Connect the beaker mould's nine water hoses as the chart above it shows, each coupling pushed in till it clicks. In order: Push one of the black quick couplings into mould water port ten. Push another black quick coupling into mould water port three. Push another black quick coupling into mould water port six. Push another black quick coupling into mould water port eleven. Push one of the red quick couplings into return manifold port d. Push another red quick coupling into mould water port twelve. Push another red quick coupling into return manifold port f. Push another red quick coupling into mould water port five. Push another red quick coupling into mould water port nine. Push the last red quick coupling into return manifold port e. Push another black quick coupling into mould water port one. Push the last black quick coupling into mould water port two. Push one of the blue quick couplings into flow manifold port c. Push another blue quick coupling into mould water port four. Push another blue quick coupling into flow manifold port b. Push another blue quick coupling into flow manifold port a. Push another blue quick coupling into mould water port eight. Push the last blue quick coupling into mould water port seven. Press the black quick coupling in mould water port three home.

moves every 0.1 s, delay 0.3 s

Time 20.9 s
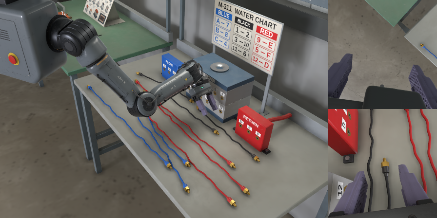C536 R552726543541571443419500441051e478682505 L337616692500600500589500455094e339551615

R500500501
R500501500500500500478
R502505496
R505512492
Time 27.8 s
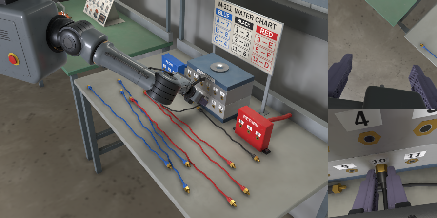C536 R548732576558572539555500417018e498648478 L337616692500600500589500455094e339551615

hold
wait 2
R500500500
R498496499
R491488495
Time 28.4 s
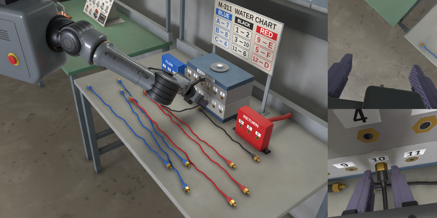C536 R548733575558572538555500417029e498648478 L337616692500600500589500455094e339551614

R480479496500497500500
R468470503500492500500
R458472517500485500500
R453483534500477500500
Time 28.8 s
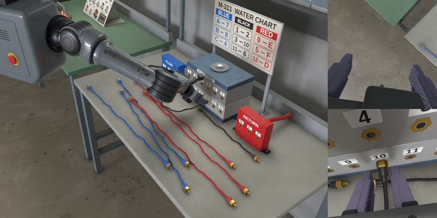C536 R543727574557572540557501418029e500641476 L337616692500600500589500455094e339551614

R452493544500471500500
R454496546501468500500
R456497545501466500523
R455497545501466500500
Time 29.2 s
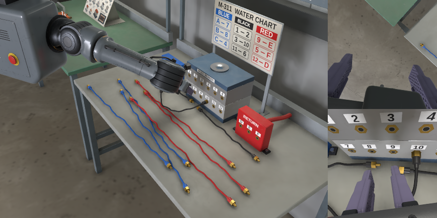C536 R524719587542572556580500440029e501638477 L337616692500600500589500455094e339551614

R453497545501468501500
R452496545501470501500
R459497538501476500500
R472498526500484500500
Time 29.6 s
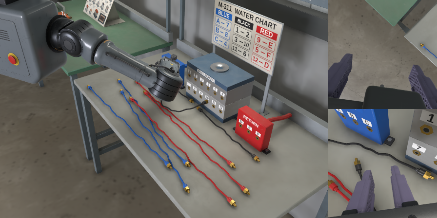C536 R504718606510571570599501485029e499650484 L337616692500600500589500455094e339551614

R485499513500492500500
hold
hold
hold
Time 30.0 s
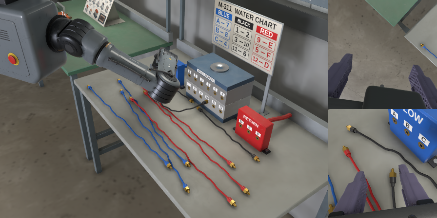C536 R491717619492571570599500511052e498658495 L337616692500600500589500455094e339551614

hold
R502507502500502500477
R504516503500504500500
R504526504500506500500
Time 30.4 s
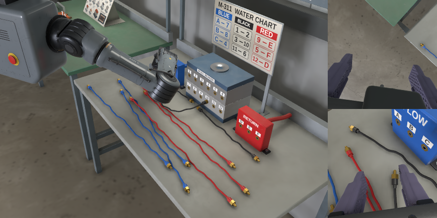C536 R490717619492571570599500511052e498658495 L337616692500600500589500455094e339551614

R506533504500508500500
R507535505500508500500
R507535504500508500500
R505531503500506500500
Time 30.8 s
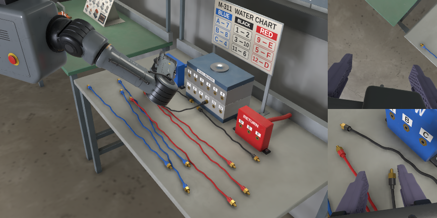C536 R493727620497571571600501503033e495663497 L337616692500600500589500455094e339551614

R502528502500504500500
R501519501
R501511500500501499500
R501505500
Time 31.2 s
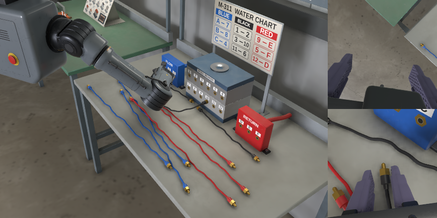C536 R495741622503571571600501494029e490670500 L337616692500600500589500455094e339551614

hold
R500500500
R500500500500500500471
hold
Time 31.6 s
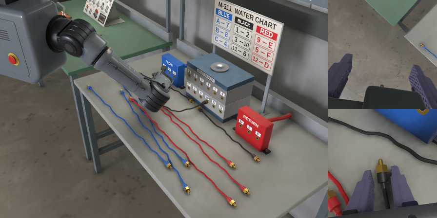C536 R495744622505571570600500493029e489672501 L337616692500600500589500455094e339551614

hold
hold
hold
hold
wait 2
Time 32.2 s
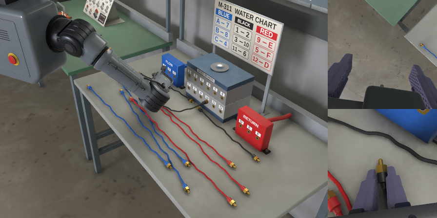C536 R495744622505571570600500493017e489672501 L337616692500600500589500455094e339551614

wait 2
R501488499
R503475495e506491491
R512460485500504500500
R521451474500508500500
R531454463499517500500
R537463456499526501500
